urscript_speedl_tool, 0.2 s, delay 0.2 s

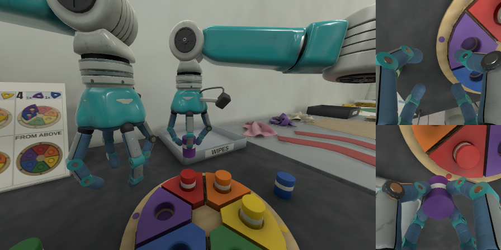R 3 125 297, 1 100 0, -100 1 -4, 30, tips 0 -21 122, 22 0 123, 0 22 123, -22 0 122. L -104 123 175, -1 100 -1, 66 1 75, 54, tips 0 34 123, 34 0 123, 0 -34 123, -34 0 123. Base. Camera 243, 0 27 96, 100 0 0

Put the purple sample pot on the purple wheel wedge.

speedl(in_tool([0.096, 0.045, -0.002, 0.00, -0.01, -0.11]), a=5) # right
rq_move(226) # right
set_thumb([0.000, 0.000, 0.000]) # right
set_index([-0.005, 0.000, -0.002]) # right
set_middle([0.000, -0.005, 0.001]) # right
set_ring([0.000, 0.000, 0.000]) # right
speedl(in_tool([0.018, -0.103, 0.002, -0.02, 0.00, 0.26]), a=5) # left
rq_move(145) # left
set_thumb([0.000, 0.000, 0.000]) # left
set_index([0.000, 0.000, 0.000]) # left
set_middle([0.000, 0.000, 0.000]) # left
set_ring([0.000, 0.000, 0.000]) # left
set_base([0.000, 0.000, 0.00])
